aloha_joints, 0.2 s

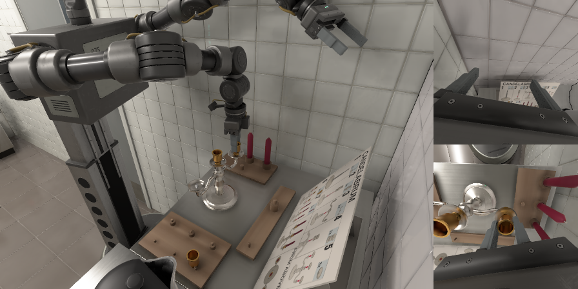R joints 98 -4 -109 72 -73 13 167, 557 0 1037, 0 0 -100, 0 100 0, 31. L joints 116 -22 132 30 47 3 47, 846 4 1371, 75 -40 -53, -46 -89 2, 110. Torso joints 854. Camera 742 -690 1507, -29 79 -54, 95 31 -5
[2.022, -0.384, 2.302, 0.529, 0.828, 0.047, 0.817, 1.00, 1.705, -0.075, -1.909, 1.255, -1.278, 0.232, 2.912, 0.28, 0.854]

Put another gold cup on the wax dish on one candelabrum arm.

[2.022, -0.385, 2.302, 0.530, 0.828, 0.046, 0.817, 1.00, 1.705, -0.073, -1.908, 1.256, -1.279, 0.233, 2.910, 0.38, 0.854]
